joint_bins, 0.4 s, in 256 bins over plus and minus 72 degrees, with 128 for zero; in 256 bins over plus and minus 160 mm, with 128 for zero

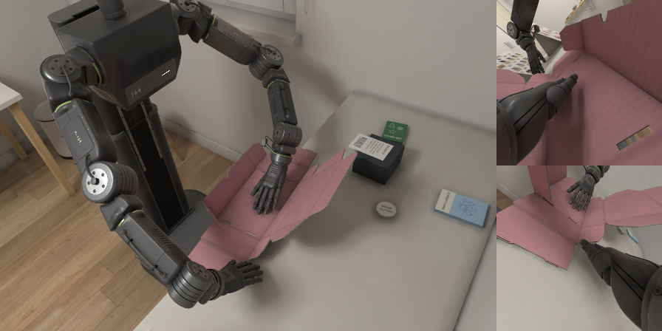R joints 59 25 -49 25 89 -76 -96, 603 -281 815, -1 -5 -100, 15 99 -5, 25, tips 47 87 63, 22 120 82, 3 129 85, -15 122 82, -33 103 71. L joints 49 31 -75 79 89 -44 -52, 495 45 782, 3 -8 -100, -14 99 -8, 25, tips 46 -87 62, 23 -121 81, 4 -130 84, -15 -122 81, -33 -103 71. Torso joints 756. Base. Camera 954 -533 1665, -48 52 -71, 79 61 -9

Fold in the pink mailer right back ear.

113 143 126 177 127 132 157 78 128 128 128 128 127 130 128 128 128 128 128 128 128 128 128 128 128 128 128 128 128 128 32 128 128 128 128 128 128 128 128 128 128 128 128 128 128 128 128 128 128 128
